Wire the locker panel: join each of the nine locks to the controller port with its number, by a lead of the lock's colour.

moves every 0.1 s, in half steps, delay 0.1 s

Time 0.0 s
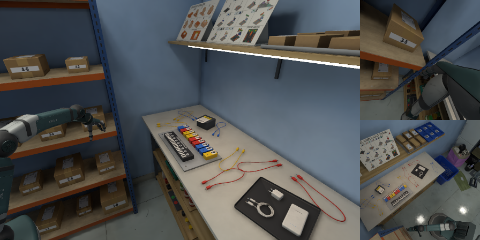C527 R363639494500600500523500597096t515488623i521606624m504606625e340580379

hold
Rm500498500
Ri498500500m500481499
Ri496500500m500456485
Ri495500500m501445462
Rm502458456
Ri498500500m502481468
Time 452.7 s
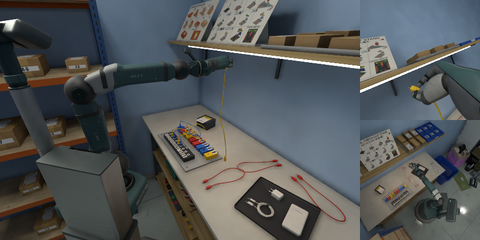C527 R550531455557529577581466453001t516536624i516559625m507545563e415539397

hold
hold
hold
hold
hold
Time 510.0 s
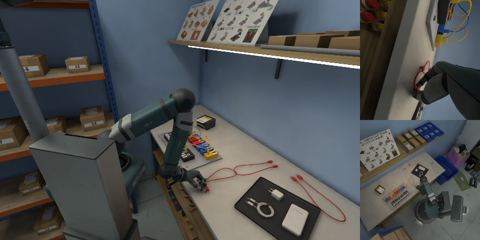C527 R526679418568561459550502587001t515536624i516558625m507545563e500557418

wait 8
R503496501
R507490503
R511480507499498503500
R518472510499498506500
R525460510500500507500
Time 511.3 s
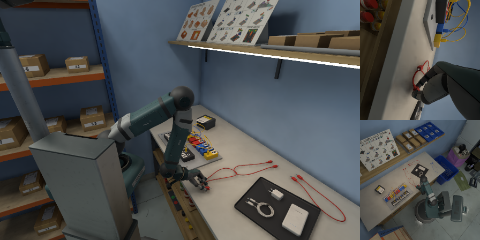C527 R528676418568561459550502587001t515536624i516558625m507545563e498554418

R532450513501500509500
R539438518504502510500
R546430521506504510500
R553422521513508509500
R556416521519512507500
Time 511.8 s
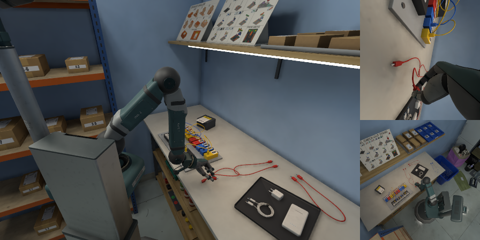C527 R537662422562567460551505586001t515535624i516558625m507545563e484535415

R559414522522516505500
R562414523524516504500
R562416523524518504500
R560416521525518503500
R560416521525518503500
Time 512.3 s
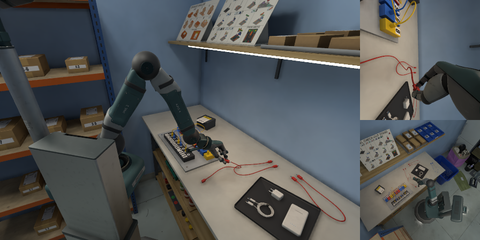C527 R553639428553578466562491578001t515535624i516558625m507545563e468522411

R560416521524516504500
R559414522524516504500
R555412520525516503500
R543406516526518500500
R530402510527518497500
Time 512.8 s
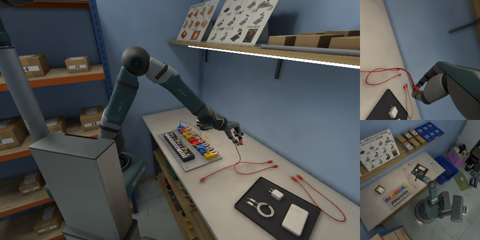C527 R569616434545586478575477563001t515535624i516558625m507545563e461518409

R514398503527516495500
R502396499528516492500
R497396495528516492500
R497396495528514492500
R497396495528514492500
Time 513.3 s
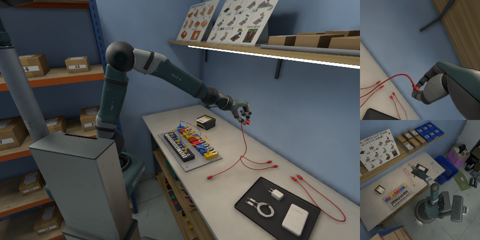C527 R573588436547588494581459542001t515535624i516558625m507545563e449514406

R497398495528512492500
R494398494528512492500
R496398493528512492500
R497404495525510491500
R498414497524508492500
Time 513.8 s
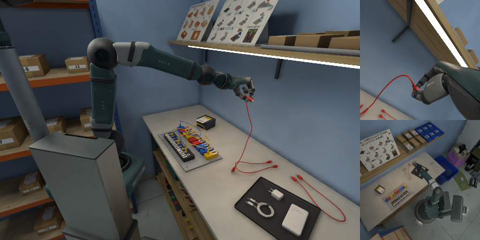C527 R572560435554584510582445518001t515535624i516558625m507545563e437511403

R498426497522508493500
R496438498517506494500t503514496
R497448499514504496500
R499460498512504497500
R501474497508502497500
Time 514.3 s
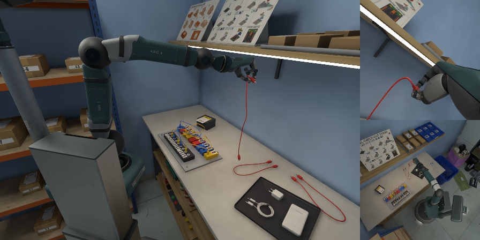C527 R571541435559578521579439504001t515535624i516558625m507545563e431510402

R500486500503502498500
R500494500
R500498500502500499500
hold
hold
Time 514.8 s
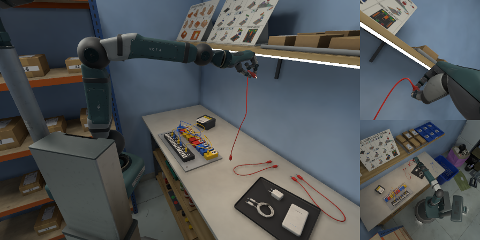C527 R571536435561576524578438499001t516535624i516557625m507545563e431510402

hold
hold
hold
hold
hold
